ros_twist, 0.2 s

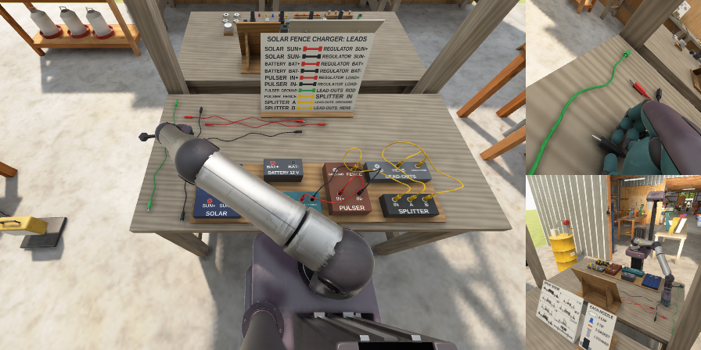R 591 508 846, 0 0 -100, 99 11 0, 6, tips 17 29 106, 18 57 108, 6 43 74, -10 40 66, -21 39 59. Base. Head 0 62. Camera 7 157 1642, 47 0 -88, 0 -100 0

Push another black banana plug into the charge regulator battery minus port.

twist: {linear: {x: 0.000, y: 0.000, z: 0.000}, angular: {x: 0.00, y: 0.00, z: 0.00}}
gripper: {position: 0.004}
thumb: {thumb_x: 0.000, thumb_y: 0.000, thumb_z: 0.000}
index: {index_x: 0.001, index_y: -0.013, index_z: 0.001}
middle: {middle_x: 0.000, middle_y: 0.000, middle_z: 0.000}
ring: {ring_x: 0.000, ring_y: 0.000, ring_z: 0.000}
little: {little_x: 0.000, little_y: 0.000, little_z: 0.000}
cmd_vel: {linear: {x: 0.000, y: 0.000}, angular: {z: 0.00}}
head: {pan: 0.00, tilt: 0.00}
